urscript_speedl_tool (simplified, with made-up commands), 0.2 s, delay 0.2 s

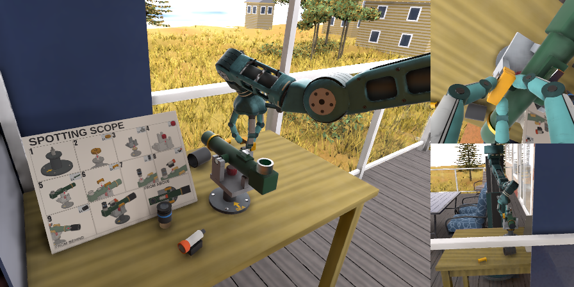R 112 378 763, 3 100 0, -84 2 -55, 27, tips 0 -17 155, 21 12 153, -21 12 153. Base. Camera 589, 2 46 89, 100 -4 0

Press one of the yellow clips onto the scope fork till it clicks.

speedl(in_tool([-0.005, -0.002, 0.040, 0.00, 0.00, 0.00]), a=5)
rq_move(234)
set_thumb([0.000, 0.000, 0.000])
set_index([0.000, 0.000, 0.000])
set_middle([0.000, 0.000, 0.000])
set_base([0.000, 0.000, 0.00])
